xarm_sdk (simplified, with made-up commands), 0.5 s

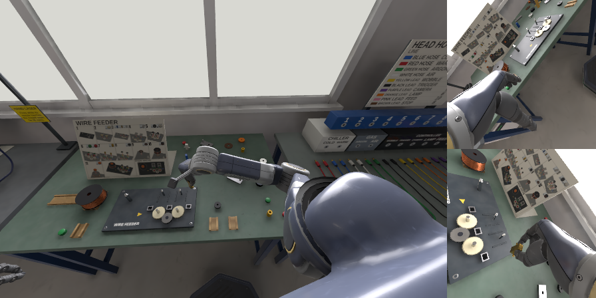R 482 -111 122, 0 0 -100, 98 22 0, 4, tips 15 34 124, 16 59 125, 7 45 63, -10 42 56, -22 41 51. L 403 438 132, 0 0 -100, -62 78 0, 96, tips 15 12 123, 21 -106 124, 4 -106 125, -13 -107 122, -28 -104 102. Base. Head -32 43. Camera 104 -42 647, 62 -38 -69, -52 -85 0
right.set_servo_cartesian([481.8, -111.2, 121.5, -179.9, 0.1, 102.7])
right.set_gripper_position(31)
right.move_thumb(15.3, 33.5, 123.8)
right.move_index(16.3, 59.1, 125.2)
right.move_middle(6.6, 45.0, 63.0)
right.move_ring(-10.4, 42.4, 56.1)
right.move_little(-21.8, 41.2, 51.2)
left.set_servo_cartesian([403.0, 438.1, 132.5, 179.9, -0.1, -141.6])
left.set_gripper_position(850)
left.move_thumb(15.1, 12.0, 123.1)
left.move_index(21.1, -105.7, 124.2)
left.move_middle(4.0, -106.2, 125.3)
left.move_ring(-12.5, -106.9, 121.5)
left.move_little(-28.1, -104.4, 102.2)
base.move(0.0, 0.0, 0.0)
head.move(-31.6, 43.3)

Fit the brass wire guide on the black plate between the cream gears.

right.set_servo_cartesian([479.4, -63.1, 121.0, -180.1, 0.1, 123.4])
right.set_gripper_position(0)
right.move_thumb(17.0, 47.8, 118.9)
right.move_index(18.6, 44.5, 119.5)
right.move_middle(6.6, 45.0, 62.9)
right.move_ring(-10.6, 42.6, 55.8)
right.move_little(-21.4, 41.2, 51.2)
left.set_servo_cartesian([402.9, 438.0, 132.5, 179.9, -0.1, -141.6])
